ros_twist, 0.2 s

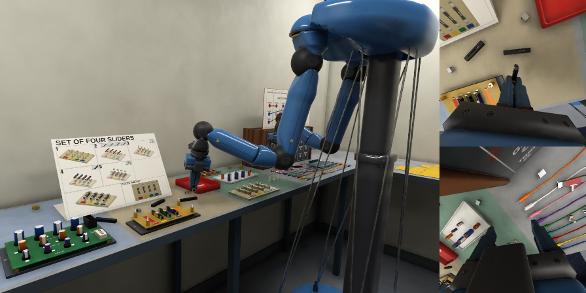R 485 -177 110, 9 16 -98, -45 -87 -18, 77. L 363 516 89, 23 2 -97, -48 -87 -13, 7. Base. Camera -473 1162 408, 72 -68 -15, -68 -73 2

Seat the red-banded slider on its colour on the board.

right_twist: {linear: {x: -0.027, y: -0.227, z: -0.028}, angular: {x: -0.32, y: -0.02, z: 0.12}}
right_gripper: {position: 0.077}
left_twist: {linear: {x: -0.087, y: 0.214, z: -0.017}, angular: {x: -0.17, y: 0.49, z: 1.14}}
left_gripper: {position: 0.000}
cmd_vel: {linear: {x: 0.000, y: 0.000}, angular: {z: 0.00}}
